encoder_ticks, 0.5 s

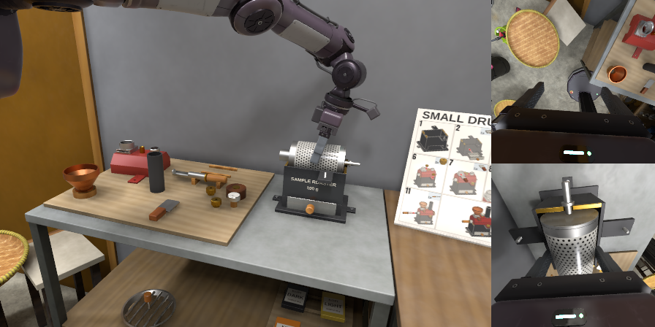R joints 85 58 -129 24 -71 52 -13, 436 -646 151, 6 25 -97, -96 26 1, 82. L joints 138 40 -130 110 -73 31 152, 462 210 353, 0 0 -100, 0 -100 0, 110. Torso joints 838. Base. Camera -402 -496 439, 93 4 -36, 5 -100 2
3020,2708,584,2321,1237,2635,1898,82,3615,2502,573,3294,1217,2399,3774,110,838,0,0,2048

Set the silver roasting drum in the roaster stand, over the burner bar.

2998,2704,591,2315,1257,2642,1911,73,3615,2502,573,3294,1217,2399,3774,110,839,0,0,2048
